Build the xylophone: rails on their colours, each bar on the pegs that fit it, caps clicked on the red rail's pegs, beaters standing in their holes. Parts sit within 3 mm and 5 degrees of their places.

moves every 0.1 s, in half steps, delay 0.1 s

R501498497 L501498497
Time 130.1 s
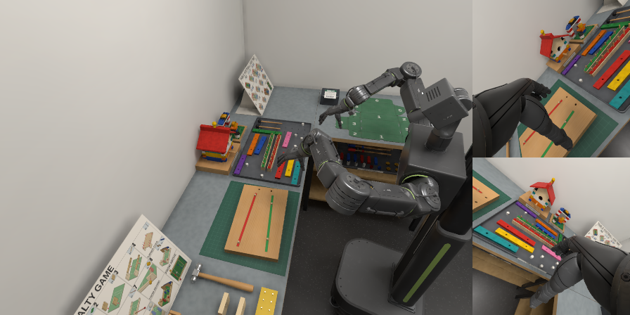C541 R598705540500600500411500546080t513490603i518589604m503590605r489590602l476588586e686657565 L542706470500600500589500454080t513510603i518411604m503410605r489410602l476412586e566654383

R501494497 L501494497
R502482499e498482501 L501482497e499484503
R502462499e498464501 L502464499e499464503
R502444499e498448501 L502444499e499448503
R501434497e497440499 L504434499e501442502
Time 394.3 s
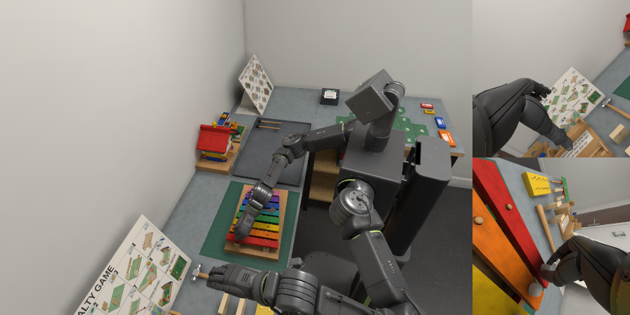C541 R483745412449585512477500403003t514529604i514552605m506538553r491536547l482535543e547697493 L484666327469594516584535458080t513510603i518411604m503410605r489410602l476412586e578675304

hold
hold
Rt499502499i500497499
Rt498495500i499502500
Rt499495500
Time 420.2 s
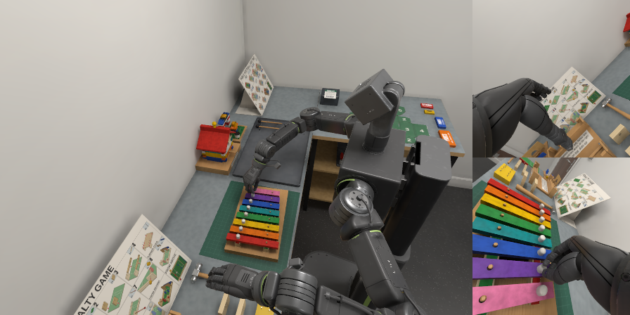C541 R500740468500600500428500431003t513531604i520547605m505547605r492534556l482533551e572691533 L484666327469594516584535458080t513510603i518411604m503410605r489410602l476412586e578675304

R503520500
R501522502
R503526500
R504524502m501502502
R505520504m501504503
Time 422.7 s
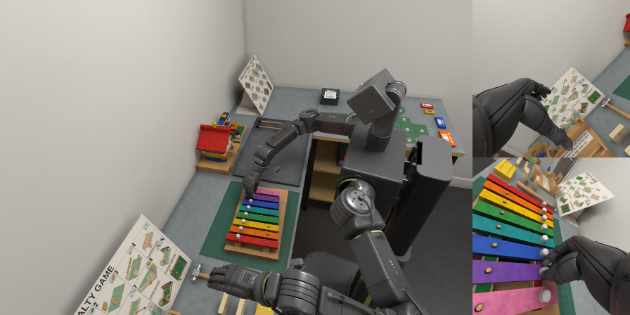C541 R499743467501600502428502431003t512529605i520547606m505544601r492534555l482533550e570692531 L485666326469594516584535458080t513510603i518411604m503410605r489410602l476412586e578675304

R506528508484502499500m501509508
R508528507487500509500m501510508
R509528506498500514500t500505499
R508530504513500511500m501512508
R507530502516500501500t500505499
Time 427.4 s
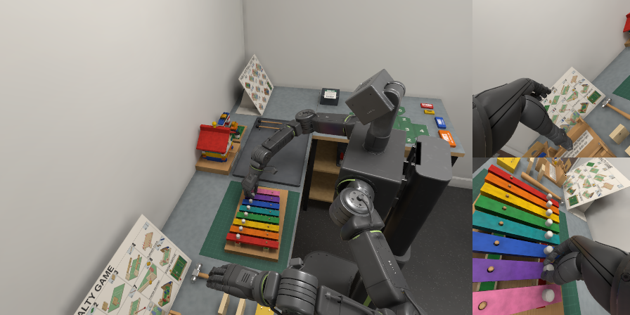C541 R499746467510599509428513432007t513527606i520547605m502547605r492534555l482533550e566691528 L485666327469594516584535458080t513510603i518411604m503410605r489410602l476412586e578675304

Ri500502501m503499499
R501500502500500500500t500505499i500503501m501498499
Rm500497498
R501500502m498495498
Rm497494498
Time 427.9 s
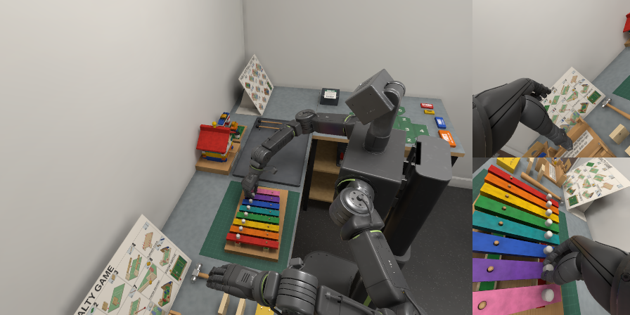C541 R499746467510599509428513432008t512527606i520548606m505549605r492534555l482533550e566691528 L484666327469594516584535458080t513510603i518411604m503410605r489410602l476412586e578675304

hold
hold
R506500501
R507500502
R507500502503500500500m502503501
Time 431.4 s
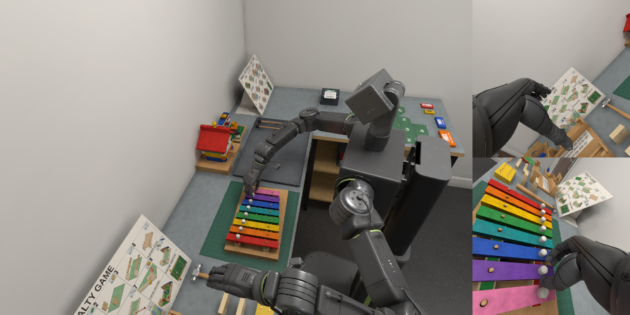C541 R500740467501600500427501431027t511519605i518558606m504559606r492534555l482533550e572691533 L484666327469594516584535458080t513510603i518411604m503410605r489410602l476412586e578675304

Rm499500500
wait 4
R502500499
hold
hold
hold
Rt501503500i502497500m502497500
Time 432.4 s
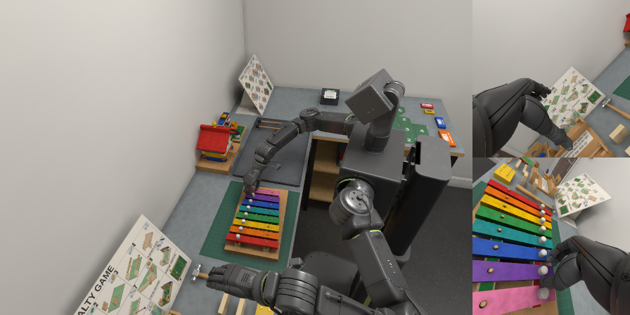C541 R500741467500600500427500431026t511519605i518558605m503559606r492534555l482533550e572691533 L484666327469594516584535458080t513510603i518411604m503410605r489410602l476412586e578675304

Rt501506500i502495500m502495500
Rm502495500
Rt501505500i500495500m501494500
Rt500505500i500494500m500494500
Rt500504500m500494500
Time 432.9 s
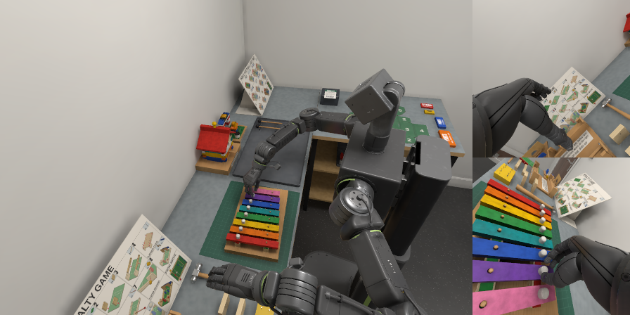C541 R500741467500600500427500431014t512526605i520553606m505553606r492534555l482533550e572691533 L484666327469594516584535458080t513510603i518411604m503410605r489410602l476412586e578675304

Rt500505500i500495500
Rt501505499i499497499m500497499
Rt500502500i500498500
Rt500501500
hold
hold
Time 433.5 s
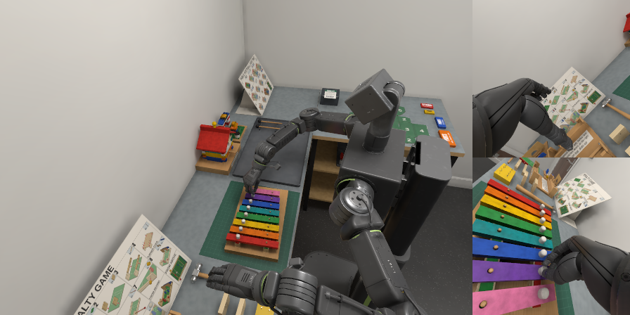C541 R500741467500600500427500431003t513531604i520547606m505547605r492534555l482533550e572691533 L484666327469594516584535458080t513510603i518411604m503410605r489410602l476412586e578675304

hold
R500504500
R498508501498498501500
R498514501
R500516500
R503518500
R504522502m500502502
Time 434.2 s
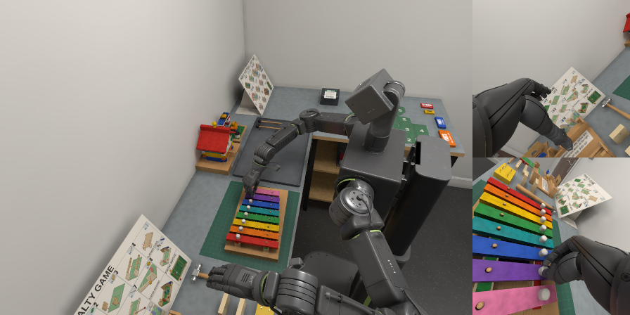C541 R499742467500600499428499431002t513531605i520547606m505545603r492534555l482533550e572692532 L484666327469594516584535458080t513510603i518411604m503410605r489410602l476412586e578675304

R504522502
hold
Rm501504505
Rm501505505
Rt500502500m501506506
Rm501507506
Rm501508506
Rm501509506
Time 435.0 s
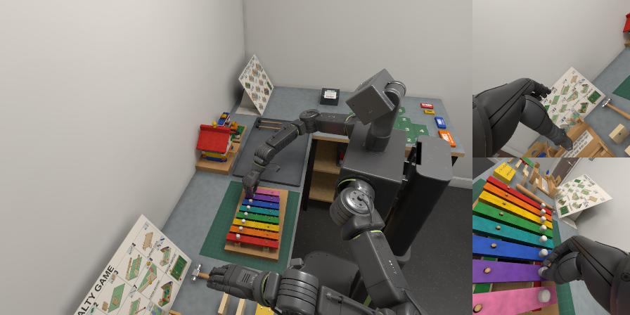C541 R499743467499600499428499430002t513531605i520547606m505544603r492534555l482533550e572693532 L485666327469594516584535458080t513510603i518411604m503410605r489410602l476412586e578675304

R506516505500502497500t500503499
R508508507502502496500m501510507
R512502516m501510507
R518498534502502496500m501510506
R521502549t500499500m500509505
R520508557
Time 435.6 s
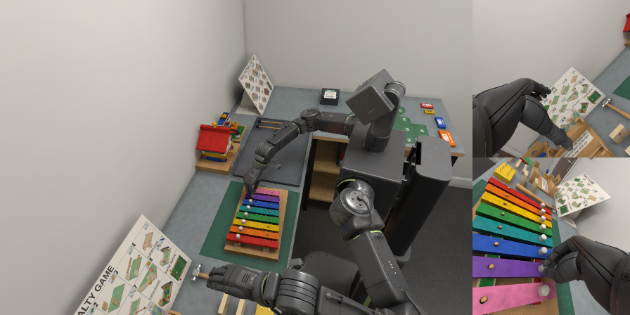C541 R501742471500600500427500431004t513533604i520547606m506554609r492534555l482533550e574692535 L485666326469594516584535458080t513510603i518411604m503410605r489410602l476412586e578675304

R515508548m499498499
Rm500493496
Rt498498501m500493496
Rm500494496
Rm500494496
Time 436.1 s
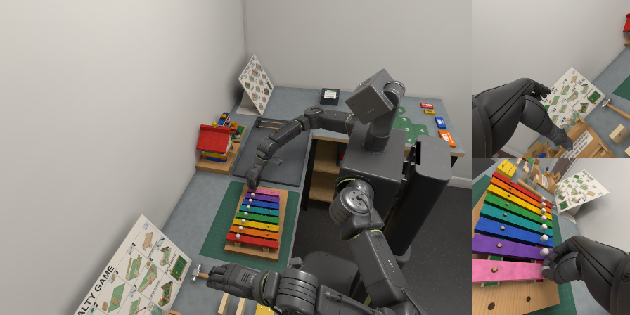C541 R503743476501600500427501432005t513531605i520547606m506551607r492534555l482533550e578691537 L484666327469594516584535458080t513510603i518411604m503410605r489410602l476412586e578675304

Rt499500500
Rt499501500i500496500m500496498
Rt501510497i499495498m499493497
Rt503526488i497488494m498486493r500500498l501500498
Rt506538476i495482489m498478487
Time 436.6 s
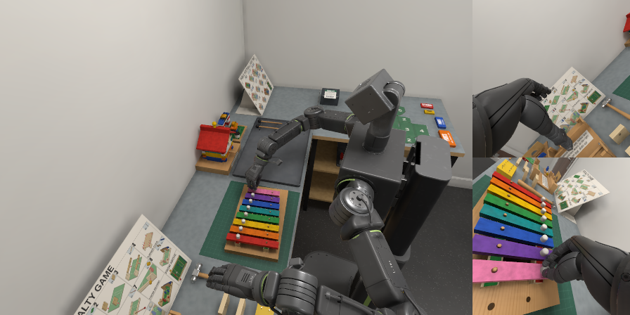C541 R502742476501600500427501432000t513536604i520543605m505550606r492534555l482533550e578691537 L484666327469594516584535458080t513510603i518411604m503410605r489410602l476412586e578675304

Rt505532480i496485492m499480489r500500497
Rt505521486i496486493m500484491l500500498
Rr500500498l500500498
Rt505519486i496486493r500500498
Rm500488493r500500498l501500498
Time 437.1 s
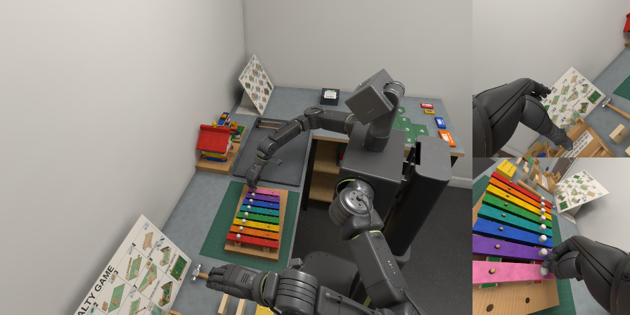C541 R502743476501600500427501432000t514551597i520540603m504540601r492533552l482533547e578691537 L484666327469594516584535458080t513510603i518411604m503410605r489410602l476412586e578675304

Rt504516488i496488493r500500498
Rt504517487i496487493r500500498l500501498
Rt505518486i496486492m500495497r500501498
Rt503511493i498491495m500499500r500500498l500500498
Rt501504498i499496497m500502501r500501498l500500498
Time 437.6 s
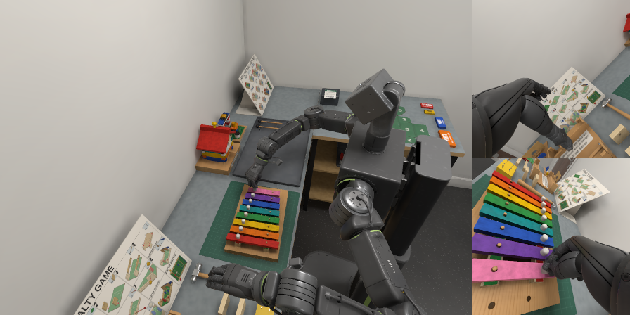C541 R503743477501600500427501432000t513551596i519538602m504535598r492534549l482534545e578691537 L484666327469594516584535458080t513510603i518411604m503410605r489410602l476412586e578675304

Rt500496504i501500499m500506504r500501498
R503502500500498503500t500488507i504505501m500511506r500501498l500501498
R503506498t498485508i502506501m500511506r499501499l500501499
R503512498i501504501m500509504r499501501l500501501
R503516498t497486505m500507503r499501502l500500502
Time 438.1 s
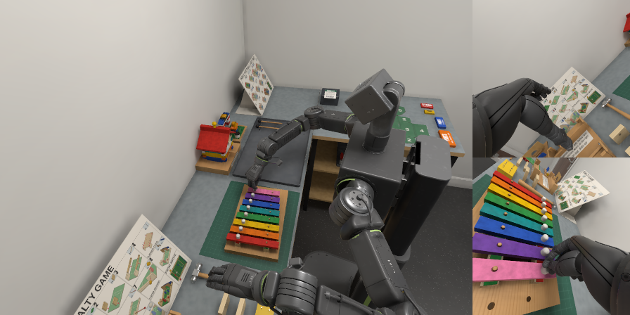C541 R503743476500600500428500431000t514550600i521543602m504539600r492535547l482534542e578692537 L484666327469594516584535458080t513510603i518411604m503410605r489410602l476412586e578675304

R503522500t499500498i499494498m499500500r500500503l500500503
R503522500t502514487i496487494m499493496e499504498
R504520502t504521481i495484492m499491496r501500500l501500500
R504508505t504519484r500501498
R503488510i498486493m500497500l500501498
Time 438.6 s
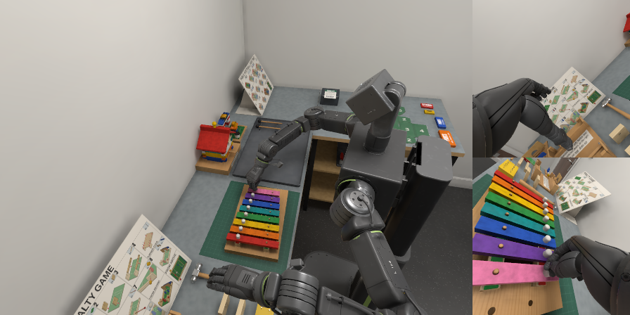C541 R503745475499600500428500431000t513552597i518539601m504533595r492535549l482534544e578692537 L485667326469594516584535458080t513510603i518411604m503410605r489410602l476412586e578675304

R503478510
Rm500497499
Rt505519484i497487493m500496499r500500499
hold
Rt504516488i498489494m499498500r500501499l500500499
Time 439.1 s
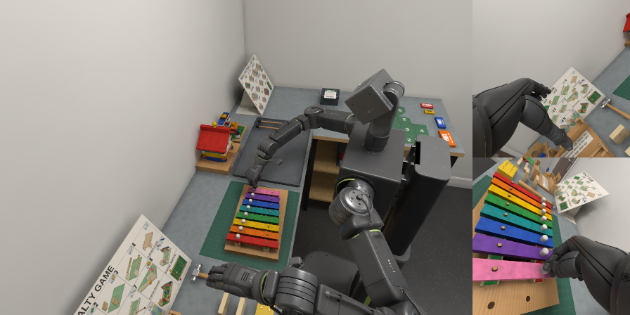C541 R503742477500600500428500431000t513552597i518537601m504533597r492536547l481535543e578691537 L484666327469594515584535458080t513510603i518411604m503410605r489410602l476412586e578675304

R503498500t502509494i499493496m500502501r500501498l500501498
R501496502t501502500i500496497m499505503
R503488500t500494505i503500499m499510505
R503478500t500485509i505504500m499514507r500501498l500501499
R503472500t498483508i503506501m499512505r500500501l500499501
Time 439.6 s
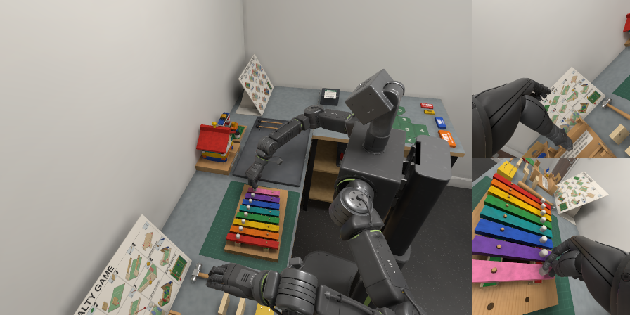C541 R503740476500600500428500431000t512551599i520539601m503538600r492537545l481537541e578690538 L484666327469594515584535458080t513510603i518411604m503410605r489410602l476412586e578675304

R503474500m500508503r500499503l501498503
R503480500t497489504i501502501m500505502r500499504l501498504
Rr500499504
Ri501501501l501499502
Rr500499502
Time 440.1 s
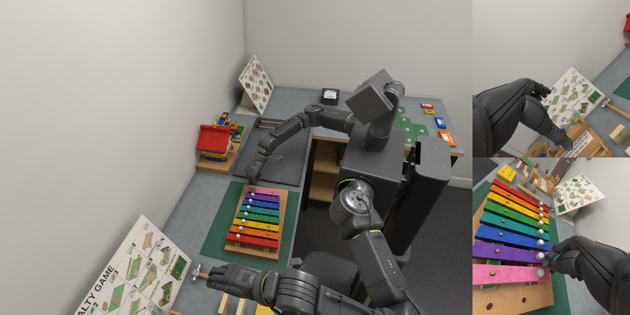C541 R503737476500600500428500431000t513548602i521541602m504541601r492536549l482535545e578688538 L484666327469594516584535458080t513510603i518411604m503410605r489410602l476412586e578675304

Rm500504502
Rl500500501
B501496504
Rt496490503i501501501 B504484514
B508469528
B511457538
Rm500503502 B513453542
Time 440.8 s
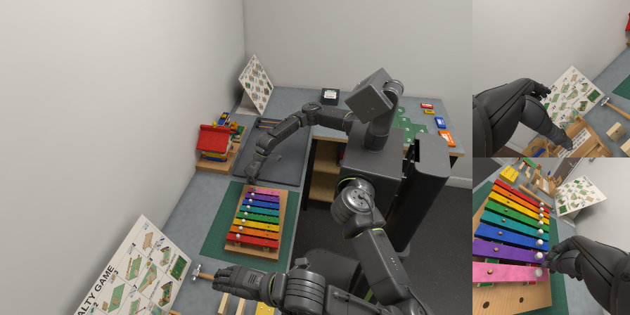C541 R501737477500600501431501428000t513548602i522541602m504541601r492535551l482534546e574688544 L490667327469594515586535462080t513510603i518411604m503410605r489410602l476412586e584675310

Rt496491503 B512456539
B509466530
Ri501501500 B505482517
Rm501503502
hold
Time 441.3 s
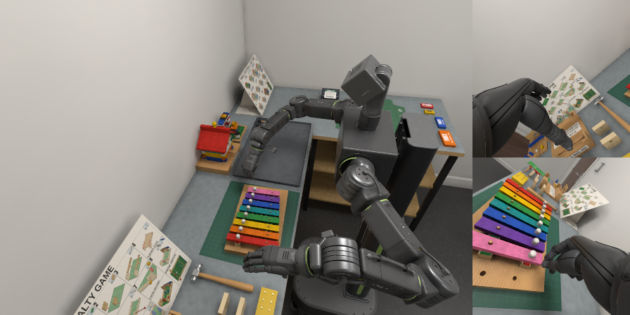C541 R499737486500600500440500420000t514547602i522541602m504541601r492535551l482534546e562688559 L506666336467594510590535473080t513510603i518411604m503410605r489410602l476412586e601675328

hold
hold
hold
Rt495492502
hold
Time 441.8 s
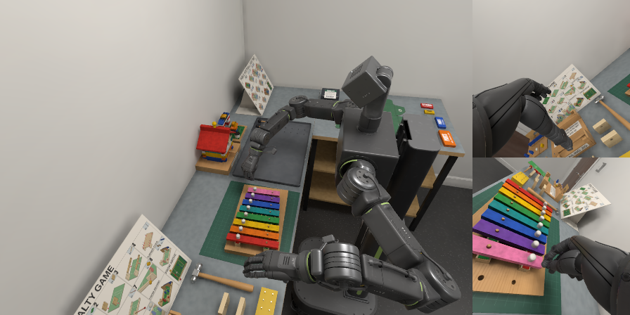C541 R499737485500600500440500420000t514547602i523541602m504541601r492535551l482534546e562688558 L505666335467594510590535473080t513510603i518411604m503410605r489410602l476412586e601675328

hold
hold
hold
Rt494492503i501501501
hold
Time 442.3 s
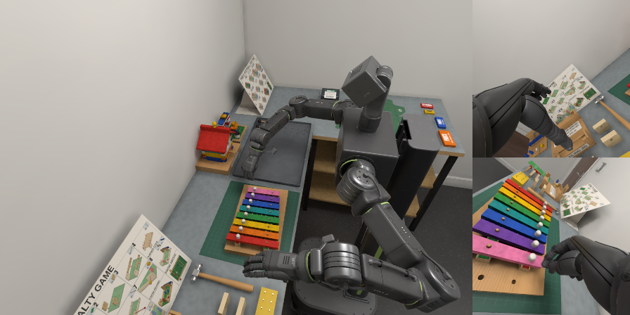C541 R499737485500600500440500420000t514547602i523541602m504541601r492535551l482534546e562688558 L505666334467594510590535473080t513510603i518411604m503410605r489410602l476412586e601675328

Ri501500500
R503488505500502500500t494489503m500506502
R504474516498508501500t494479504i503511502m500514503r500500502l500500501
R507470546498524501500t494473504i503520502m500521503r500499504l500500502
R512478586496542502500t495470503i503521501m500521502l500500502
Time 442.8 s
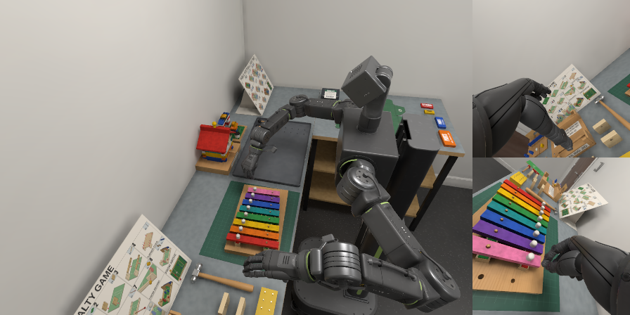C541 R499735486500600500438500422000t513540604i524546603m504546602r492535552l482534547e563688559 L505666334467594510590535473080t513510603i518411604m503410605r489410602l476412586e601675328

R514490618495560503500t498480500i500515500m500514501
R516496640494570505500t501490499i499507500m500506500r500500502l500500501
R517498646494574505500m501502501l500499502
R519498649494576505500t502499500i498500501
R519498649494576505500t502500500i497500501
